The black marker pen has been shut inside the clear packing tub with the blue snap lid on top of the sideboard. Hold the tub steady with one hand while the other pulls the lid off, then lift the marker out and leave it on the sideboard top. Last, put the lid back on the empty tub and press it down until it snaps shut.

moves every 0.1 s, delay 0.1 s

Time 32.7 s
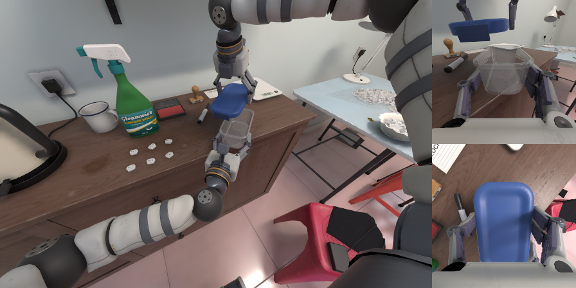C546 R516558362520594527590493456097e562497311 L514580334533504594594500466078e432578255

R504508475499495496500
R502507488
hold
R501501499
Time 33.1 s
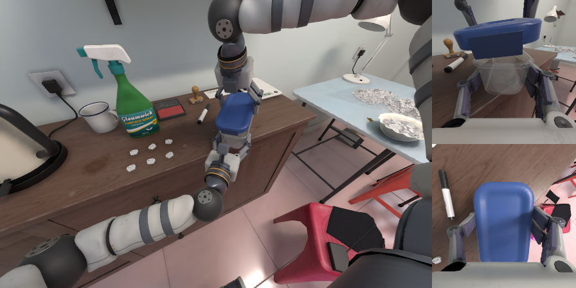C546 R518560350523593529592488464097e566495309 L514580335533504594594500467078e432578255

hold
hold
R500506500
R499512500
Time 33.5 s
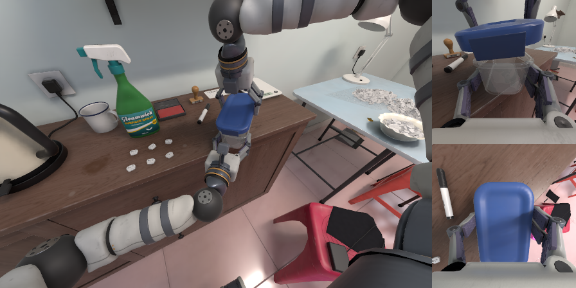C546 R518560350523593529592488463097e566495309 L514580334533504594594500467078e432578255

R500515500
R500512500
R502508501
R504504502
